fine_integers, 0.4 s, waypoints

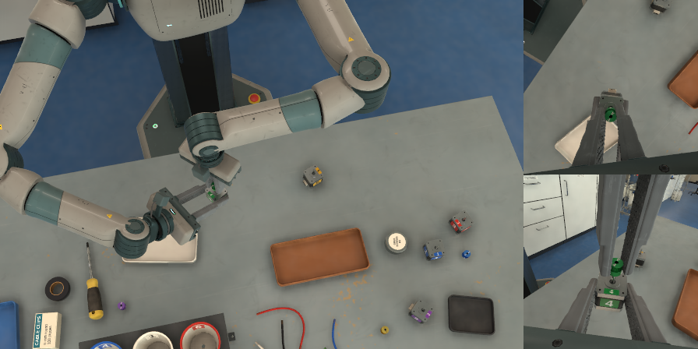R 525 -72 942, -36 79 -50, 91 42 0, 41. L 524 -70 996, 1 0 -100, 76 65 0, 17. Base. Camera 1046 -113 2270, -37 11 -92, 30 95 0
52535,-7206,94158,-11697,-18247,-6730,4149,52440,-7028,99587,13061,28481,18,1704,0,0,0

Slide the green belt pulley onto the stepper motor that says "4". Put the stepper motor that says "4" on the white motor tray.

52522,-7197,94238,-11684,-18229,-6743,3147,52348,-7055,99409,13089,28561,8,0,-18,-4,1
